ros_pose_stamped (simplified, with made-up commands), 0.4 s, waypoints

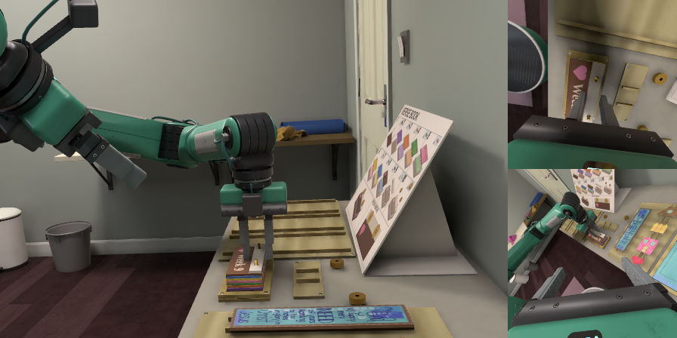R 557 -89 282, 14 78 -60, 78 -47 -42, 110. L 644 214 49, 0 0 -100, 98 18 0, 28. Camera 870 -590 354, -26 95 -18, 96 26 -6
right_pose: {position: {x: 0.5570, y: -0.0895, z: 0.2823}, orientation: {x: -0.819, y: -0.363, z: -0.251, w: 0.368}}
right_gripper: {position: 0.1100}
left_pose: {position: {x: 0.6440, y: 0.2138, z: 0.0488}, orientation: {x: 0.642, y: 0.767, z: 0.002, w: 0.001}}
left_gripper: {position: 0.0284}

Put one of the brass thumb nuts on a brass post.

right_pose: {position: {x: 0.5571, y: -0.0895, z: 0.2823}, orientation: {x: -0.818, y: -0.363, z: -0.251, w: 0.368}}
left_pose: {position: {x: 0.6508, y: 0.2182, z: 0.0724}, orientation: {x: 0.675, y: 0.738, z: 0.019, w: 0.016}}
left_gripper: {position: 0.0314}
